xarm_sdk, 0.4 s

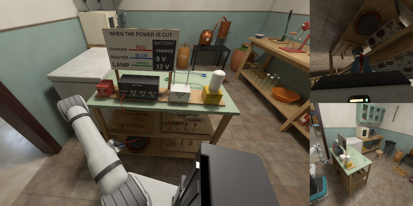R 329 -370 493, -25 -69 -68, 82 -52 23, 11. Base. Head -75 40. Camera -54 68 1369, 20 -74 -64, -97 -26 0
arm.set_servo_cartesian([328.6, -369.8, 493.1, 161.3, 44.3, 44.1])
arm.set_gripper_position(86)
base.move(0.0, 0.0, 0.0)
head.move(-74.9, 40.1)

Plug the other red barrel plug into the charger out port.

arm.set_servo_cartesian([335.2, -358.7, 564.2, 149.8, 36.3, 24.0])
arm.set_gripper_position(0)
head.move(-74.8, 40.1)
